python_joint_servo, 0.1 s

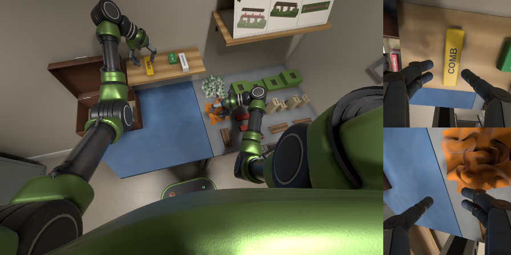R joints 29 5 90 70 -105 90, 489 -258 102, 13 48 -87, -22 -84 -50, 46, tips 0 -32 145, 12 31 147, -12 31 147. L joints -8 49 69 40 -102 112, 727 59 326, 8 0 -100, 2 -100 0, 47, tips 0 32 145, 12 -31 147, -12 -31 147. Torso joints 696. Base. Camera 94 -16 879, 40 -10 -91, -24 -97 0
right.servo_j([0.512, 0.086, 1.579, 1.230, -1.836, 1.567])
right.gripper.move(0.046)
right.move_thumb(0.000, -0.032, 0.145)
right.move_index(0.012, 0.031, 0.147)
right.move_middle(-0.012, 0.031, 0.147)
left.servo_j([-0.144, 0.863, 1.196, 0.696, -1.783, 1.950])
left.gripper.move(0.047)
left.move_thumb(0.000, 0.032, 0.145)
left.move_index(0.012, -0.031, 0.147)
left.move_middle(-0.012, -0.031, 0.147)
torso.move(0.696)
base.move(0.000, 0.000, 0.000)

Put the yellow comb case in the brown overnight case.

right.gripper.move(0.047)
left.servo_j([-0.156, 0.886, 1.124, 0.687, -1.747, 1.933])
left.gripper.move(0.046)
left.move_middle(-0.012, -0.031, 0.146)
